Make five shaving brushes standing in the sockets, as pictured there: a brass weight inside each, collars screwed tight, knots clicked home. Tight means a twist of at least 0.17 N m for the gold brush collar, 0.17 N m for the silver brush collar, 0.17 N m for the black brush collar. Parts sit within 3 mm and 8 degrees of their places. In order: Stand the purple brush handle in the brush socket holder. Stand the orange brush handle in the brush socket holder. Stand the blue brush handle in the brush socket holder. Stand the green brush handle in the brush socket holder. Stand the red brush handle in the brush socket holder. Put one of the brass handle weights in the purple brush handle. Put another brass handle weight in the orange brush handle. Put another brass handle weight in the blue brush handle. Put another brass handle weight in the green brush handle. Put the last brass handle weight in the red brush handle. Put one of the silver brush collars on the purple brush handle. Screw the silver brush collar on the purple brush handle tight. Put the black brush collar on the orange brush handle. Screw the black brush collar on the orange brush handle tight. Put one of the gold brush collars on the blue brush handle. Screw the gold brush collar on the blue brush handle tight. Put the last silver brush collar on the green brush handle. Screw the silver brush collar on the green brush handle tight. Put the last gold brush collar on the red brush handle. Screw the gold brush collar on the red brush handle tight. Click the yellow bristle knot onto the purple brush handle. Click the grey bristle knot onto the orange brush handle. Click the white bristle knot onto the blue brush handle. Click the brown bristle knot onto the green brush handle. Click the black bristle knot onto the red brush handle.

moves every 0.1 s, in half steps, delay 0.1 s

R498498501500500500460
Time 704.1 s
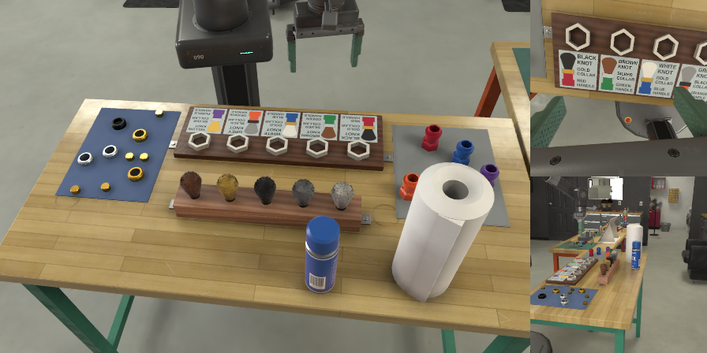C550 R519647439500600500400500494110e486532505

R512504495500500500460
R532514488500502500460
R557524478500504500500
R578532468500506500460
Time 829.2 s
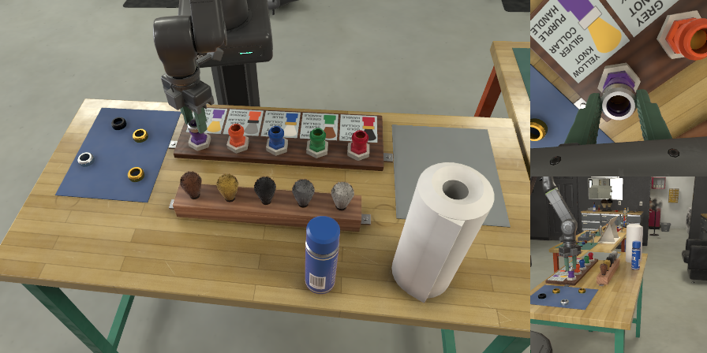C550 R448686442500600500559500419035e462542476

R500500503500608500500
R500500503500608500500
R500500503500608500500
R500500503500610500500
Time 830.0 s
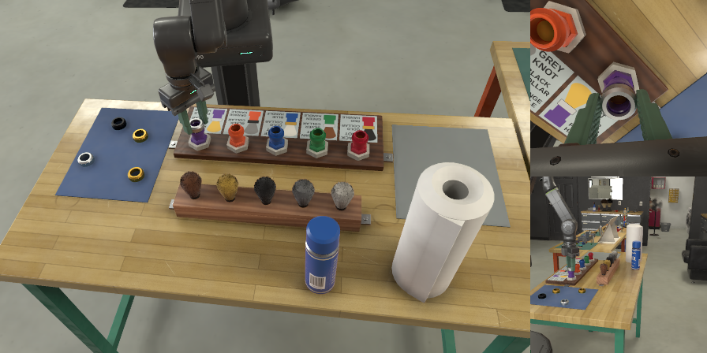C550 R448686442500600500420500440035e462543476

R500500503500608500500
R500500503502608499500
R500500503502608499500
R501500504500610500500
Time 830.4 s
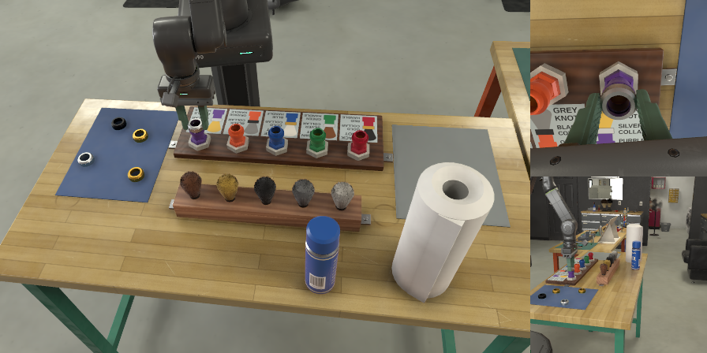C550 R447686442500600500404500528035e462543476

R501500504500610500500
R501500504502608499500
R500500503502608499500
R501500504502608499500
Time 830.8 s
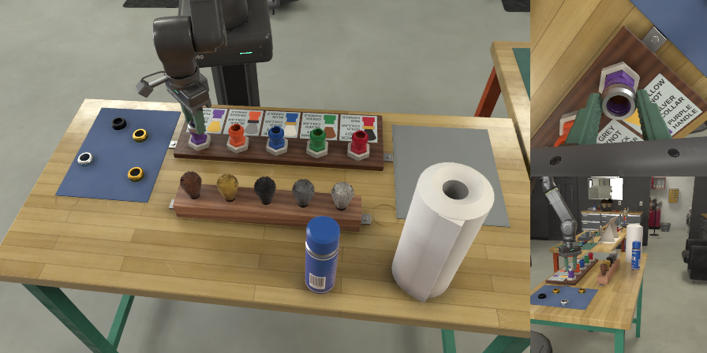C550 R447686442500600500456500590035e462543476

R501500504500608500500
R501500504500608500500
R500500503502608499500
R500500503502608499500
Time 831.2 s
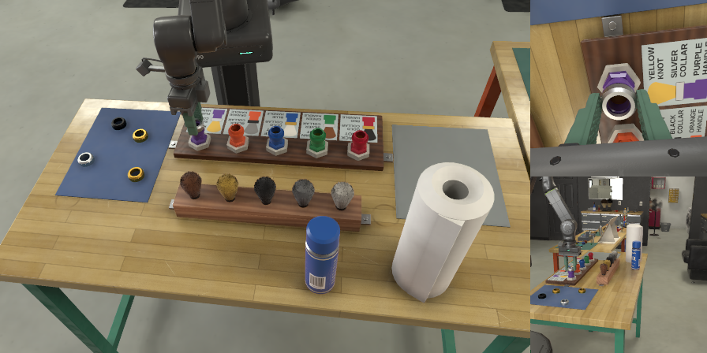C550 R447686442500600499527501596035e462542476

R500500503500610500500
R503500503500610500500
R501500502502600499510
R500500503502562499500
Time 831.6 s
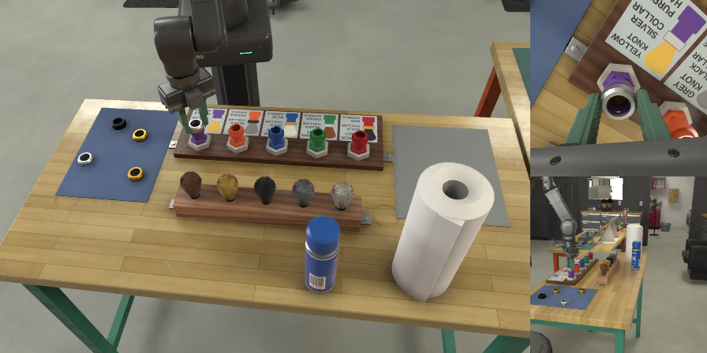C550 R447686442500600500593500538035e462543475

R500500503500522500500
hold
hold
R501498502
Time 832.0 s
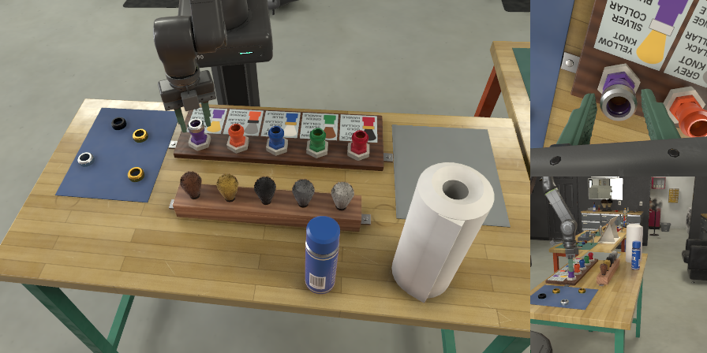C550 R447687442500600500596500529045e462543475

R501498502500492500500
R500498500500454500500
R500498500500414500500
R500498503500396500500
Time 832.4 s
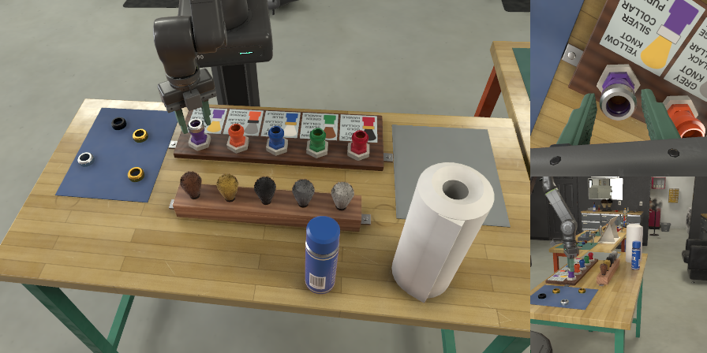C550 R447686442500600500581500559045e462543475

R500500503500392500500
R501500502500392500500
R500498500500392500500
R500498503500392500500
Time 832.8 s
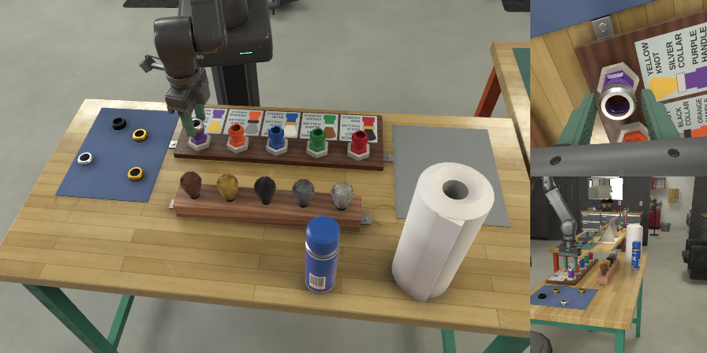C550 R448687442500600500521500598045e462543475

R500500503500392500500
R501500502500392500500
R500498500500392500500
R500498503500392500500
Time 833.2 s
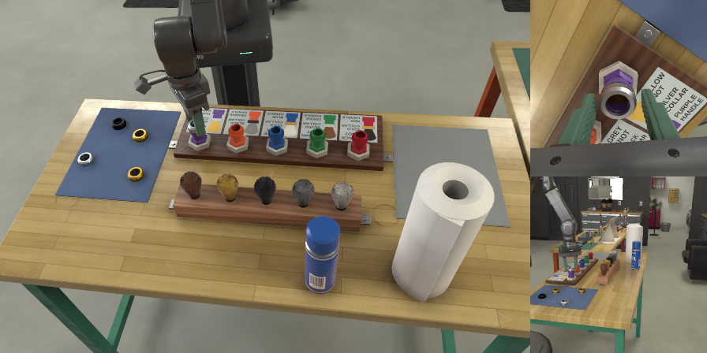C550 R448687442500600500443500582045e462543475

R500498503500394500500
R501500502500394500500
R500500500500392500500
R498498501500392500500
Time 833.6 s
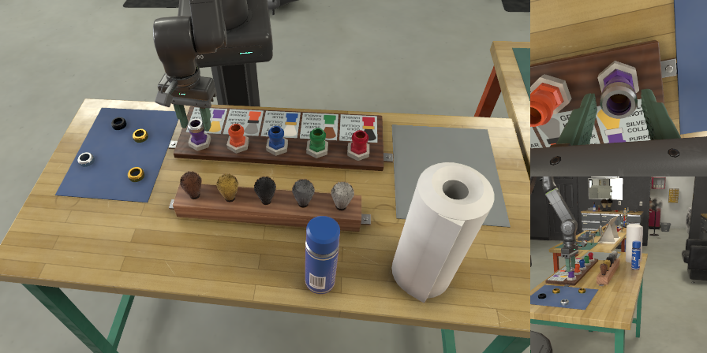C550 R448687442500600500400500504045e462543475

R500498503500392500500
R500498503500392500500
R500500503500392500500
R501500502500392500500
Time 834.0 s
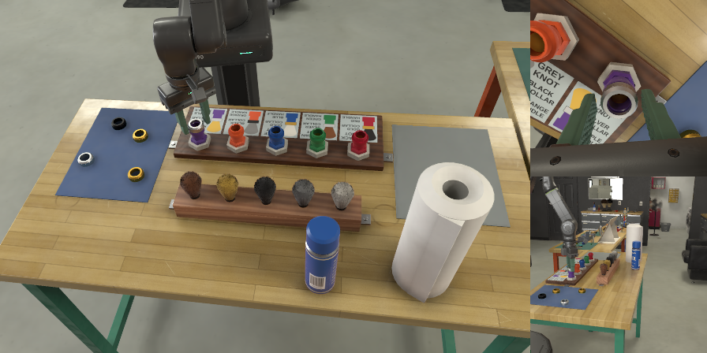C550 R447687442500600501430500429045e462543475

R501498502500392500500
R498498501500392500500
R498498501500392500500
R501500502499394498500
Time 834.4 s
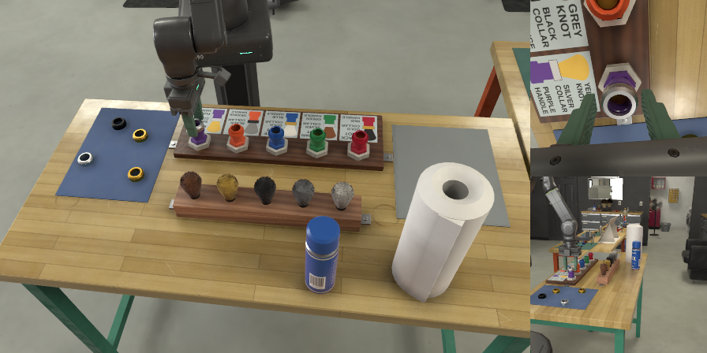C550 R447686442500600501494501400045e462543475

R501500502499394498500
R500498503498392501500
R500498503498392501500
R500498503500392500500
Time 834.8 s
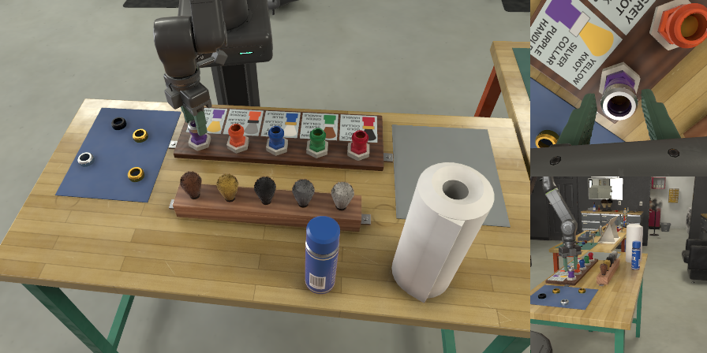C550 R448686442500600500576500435045e462543476

R498500501500400500484
R500500500500434500500
R501498502500472500500
hold
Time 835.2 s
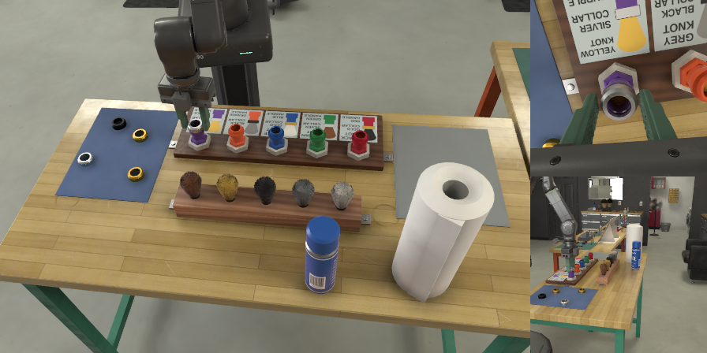C550 R448687442500600500598500480036e462543475

hold
hold
R500500503500500500492
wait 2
R501498502500546500500
R501498502500592500500
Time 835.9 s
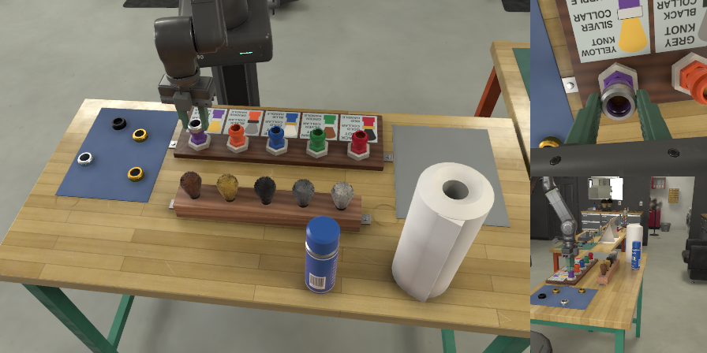C550 R448687442500600500597500477035e462543475

R500498503500606500500
R500498503500608500500
R500498503500608500500
R500498503500608500500
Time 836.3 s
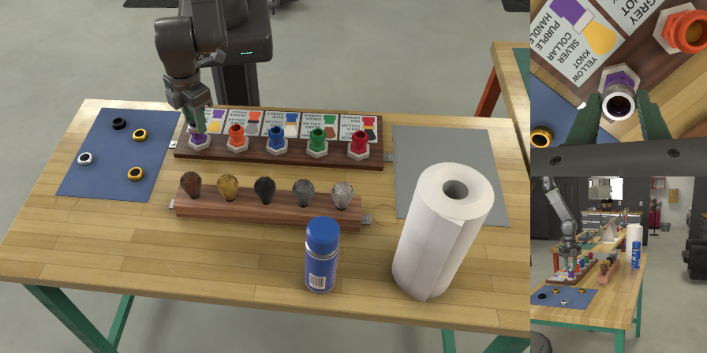C550 R448687442500600500550500413035e462543475

R500498503500608500500
R500500503500608500500
R500500503500608500500
R500498503502608499500
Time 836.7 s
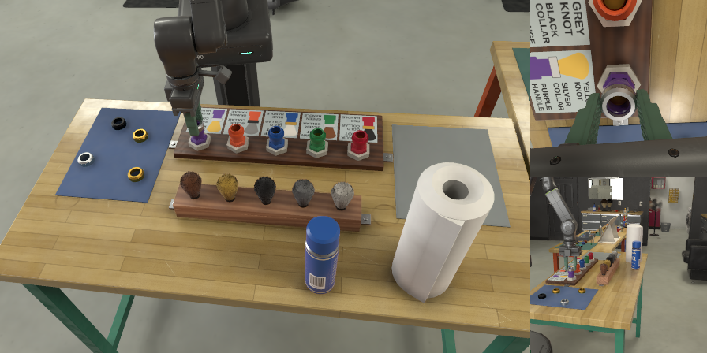C550 R448687442500600500480500402035e462543475

R500498503502606499500
R500500503503606500500
R500500503503608500500
R500498503500608500500
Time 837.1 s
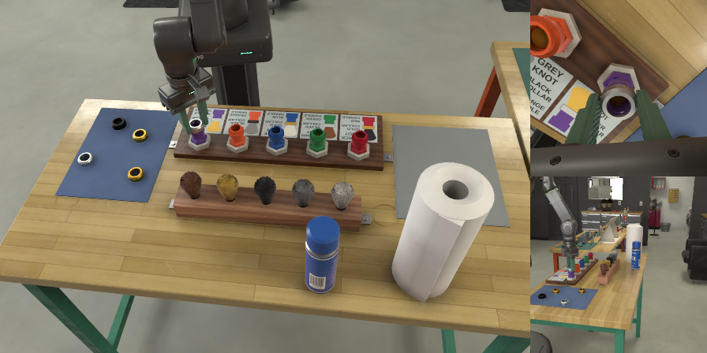C550 R448687442500600500410500456035e462543475

R500498506500608500500
R501498504502608499500
R500500503502608499500
R500500503502608499500
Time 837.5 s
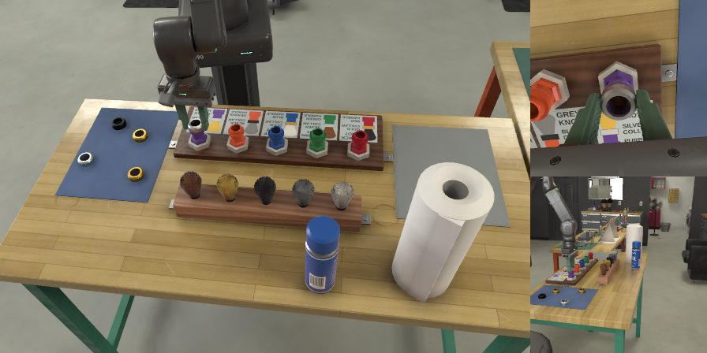C550 R448687442500600500407500536035e462543475

R500500503500608500500
R500500503501608502500
R500500503500608500500
R500500503500608500500
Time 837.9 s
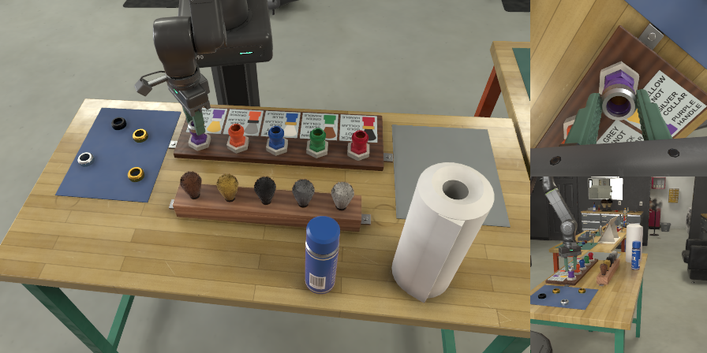C550 R448687442500600500464500593035e462543475

R500500503502608499500
R500500503502606499500
R500498503501606502500
R500498503501606502500
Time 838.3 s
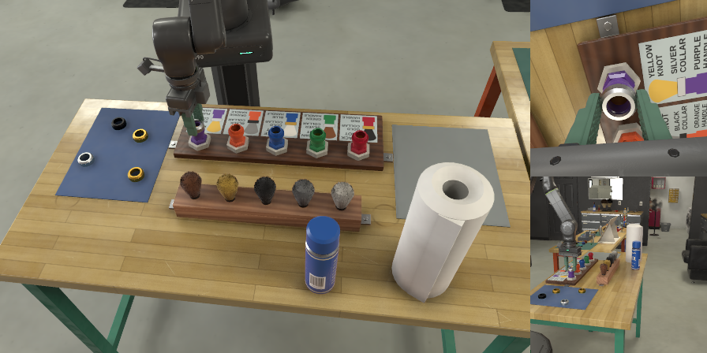C550 R447687442500600499543500590035e462543475

R500498503500594500500
R500498503500578500500
R501498502500564500500
R501500502500550500500
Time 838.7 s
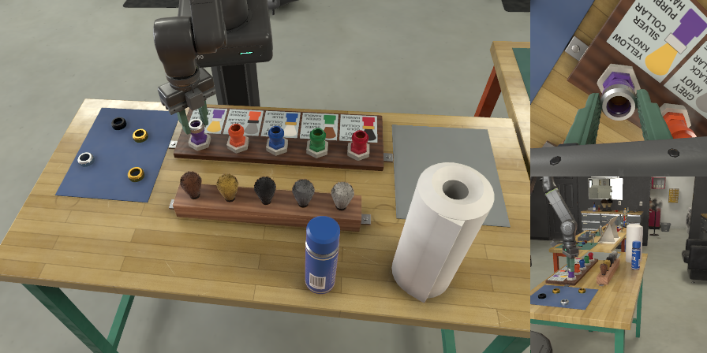C550 R447687442500600500589500546035e462543475

R501500502500530500500
hold
hold
R500498503500504500515
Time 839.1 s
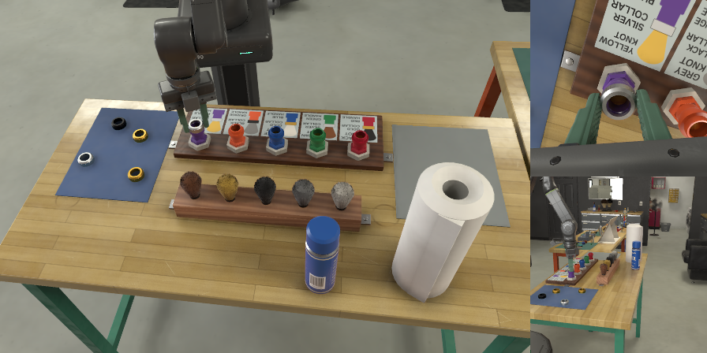C550 R447687442500600500595500531035e462543475

hold
hold
hold
hold
hold
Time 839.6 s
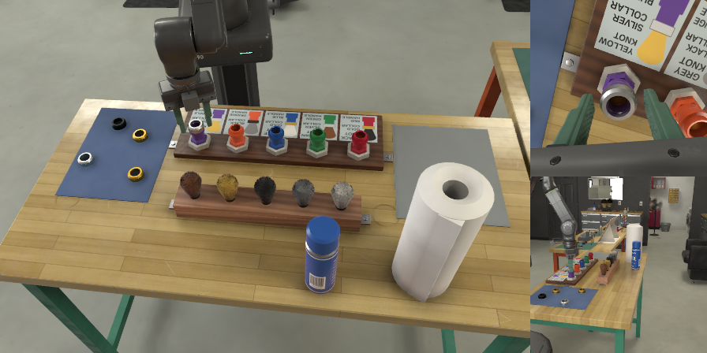C550 R447687442500600500596500530050e462543475

R501500502500494500500
R501500502500458500500
R498500501500420500500
R498498501500402500500
